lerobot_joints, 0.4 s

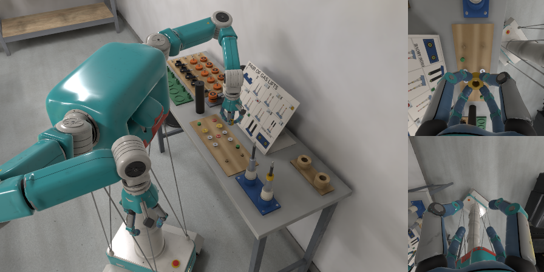R joints 87 106 -67 126 -65 95 46, 308 -402 437, 0 0 -100, -100 8 0, 62, tips 0 -38 123, 38 0 123, 0 38 123, -38 0 123. L joints 72 74 -85 126 -98 71 -23, 353 289 214, 0 0 -100, -2 -100 0, 22, tips 0 17 123, 18 0 122, 0 -18 123, -18 0 123. Torso joints 584. Base. Camera 592 -782 1120, -24 70 -67, 95 31 -1
{"right_j1.pos": 86.7, "right_j2.pos": 105.9, "right_j3.pos": -66.7, "right_j4.pos": 126.2, "right_j5.pos": -64.9, "right_j6.pos": 94.6, "right_j7.pos": 46.4, "right_grip.pos": 50, "right_thumb_x.pos": 0.0, "right_thumb_y.pos": -38.0, "right_thumb_z.pos": 123.0, "right_index_x.pos": 38.1, "right_index_y.pos": 0.0, "right_index_z.pos": 123.1, "right_middle_x.pos": 0.0, "right_middle_y.pos": 37.9, "right_middle_z.pos": 123.1, "right_ring_x.pos": -38.3, "right_ring_y.pos": 0.0, "right_ring_z.pos": 123.3, "left_j1.pos": 71.7, "left_j2.pos": 74.0, "left_j3.pos": -85.3, "left_j4.pos": 126.3, "left_j5.pos": -98.2, "left_j6.pos": 71.3, "left_j7.pos": -22.7, "left_grip.pos": 17, "left_thumb_x.pos": 0.0, "left_thumb_y.pos": 17.2, "left_thumb_z.pos": 122.6, "left_index_x.pos": 17.7, "left_index_y.pos": 0.0, "left_index_z.pos": 122.4, "left_middle_x.pos": 0.0, "left_middle_y.pos": -18.2, "left_middle_z.pos": 122.9, "left_ring_x.pos": -17.9, "left_ring_y.pos": 0.0, "left_ring_z.pos": 122.8, "t1.pos": 583.7, "forward.pos": 0.0, "left.pos": 0.0, "turn_left.pos": 0.0}

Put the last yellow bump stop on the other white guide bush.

{"right_j1.pos": 86.7, "right_j2.pos": 105.9, "right_j3.pos": -66.7, "right_j4.pos": 126.2, "right_j5.pos": -64.9, "right_j6.pos": 94.6, "right_j7.pos": 46.4, "right_grip.pos": 49, "right_thumb_x.pos": 0.0, "right_thumb_y.pos": -37.7, "right_thumb_z.pos": 123.0, "right_index_x.pos": 38.6, "right_index_y.pos": 0.0, "right_index_z.pos": 123.0, "right_middle_x.pos": 0.0, "right_middle_y.pos": 38.6, "right_middle_z.pos": 123.1, "right_ring_x.pos": -38.5, "right_ring_y.pos": 0.0, "right_ring_z.pos": 123.2, "left_j1.pos": 79.8, "left_j2.pos": 60.8, "left_j3.pos": -80.9, "left_j4.pos": 113.2, "left_j5.pos": -89.9, "left_j6.pos": 78.6, "left_j7.pos": -22.5, "left_grip.pos": 6, "left_thumb_x.pos": 0.0, "left_thumb_y.pos": 6.5, "left_thumb_z.pos": 117.1, "left_index_x.pos": 1.9, "left_index_y.pos": 0.0, "left_index_z.pos": 114.1, "left_middle_x.pos": 0.0, "left_middle_y.pos": -1.3, "left_middle_z.pos": 114.4, "left_ring_x.pos": -1.9, "left_ring_y.pos": 0.0, "left_ring_z.pos": 114.5, "t1.pos": 583.6, "forward.pos": 0.0, "left.pos": 0.0, "turn_left.pos": 0.0}
